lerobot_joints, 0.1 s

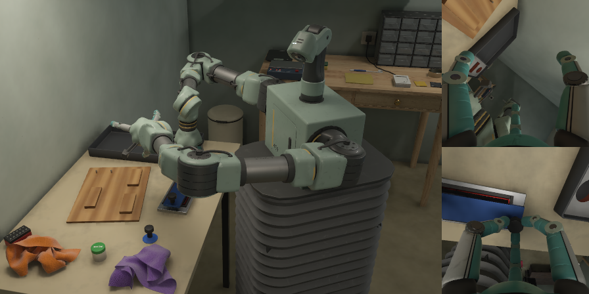R joints 98 68 -103 141 -126 101 2, 325 -291 67, 3 -1 -100, -77 -64 -2, 23, tips 0 -20 146, 17 10 146, -16 10 145. L joints 97 4 -98 91 -95 16 68, 485 -276 239, 11 -92 -37, 91 -6 41, 142, tips 0 82 147, 71 -41 147, -71 -41 147. Torso joints 295. Base. Camera 601 1049 915, -25 -83 -49, -96 29 -2
{"right_j1.pos": 97.7, "right_j2.pos": 67.7, "right_j3.pos": -103.1, "right_j4.pos": 141.1, "right_j5.pos": -126.4, "right_j6.pos": 101.3, "right_j7.pos": 2.3, "right_grip.pos": 16, "right_thumb_x.pos": 0.0, "right_thumb_y.pos": -19.7, "right_thumb_z.pos": 145.9, "right_index_x.pos": 17.0, "right_index_y.pos": 10.2, "right_index_z.pos": 145.7, "right_middle_x.pos": -16.5, "right_middle_y.pos": 9.6, "right_middle_z.pos": 145.3, "left_j1.pos": 97.3, "left_j2.pos": 4.5, "left_j3.pos": -98.3, "left_j4.pos": 90.9, "left_j5.pos": -95.0, "left_j6.pos": 16.0, "left_j7.pos": 68.0, "left_grip.pos": 100, "left_thumb_x.pos": 0.0, "left_thumb_y.pos": 82.0, "left_thumb_z.pos": 146.6, "left_index_x.pos": 71.0, "left_index_y.pos": -41.0, "left_index_z.pos": 146.6, "left_middle_x.pos": -71.0, "left_middle_y.pos": -41.0, "left_middle_z.pos": 146.6, "t1.pos": 295.3, "forward.pos": 0.0, "left.pos": 0.0, "turn_left.pos": 0.0}

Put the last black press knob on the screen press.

{"right_j1.pos": 97.3, "right_j2.pos": 67.7, "right_j3.pos": -103.4, "right_j4.pos": 141.0, "right_j5.pos": -126.8, "right_j6.pos": 101.0, "right_j7.pos": 2.3, "right_grip.pos": 6, "right_thumb_x.pos": -1.0, "right_thumb_y.pos": -7.2, "right_thumb_z.pos": 140.0, "right_index_x.pos": 3.1, "right_index_y.pos": 1.3, "right_index_z.pos": 138.4, "right_middle_x.pos": -3.3, "right_middle_y.pos": 1.6, "right_middle_z.pos": 139.1, "left_j1.pos": 99.4, "left_j2.pos": 2.2, "left_j3.pos": -97.7, "left_j4.pos": 89.8, "left_j5.pos": -97.1, "left_j6.pos": 32.6, "left_j7.pos": 75.1, "left_grip.pos": 100, "left_thumb_x.pos": 0.0, "left_thumb_y.pos": 82.0, "left_thumb_z.pos": 146.6, "left_index_x.pos": 71.1, "left_index_y.pos": -41.1, "left_index_z.pos": 146.5, "left_middle_x.pos": -71.1, "left_middle_y.pos": -41.0, "left_middle_z.pos": 146.5, "t1.pos": 296.2, "forward.pos": 0.0, "left.pos": 0.0, "turn_left.pos": 0.0}
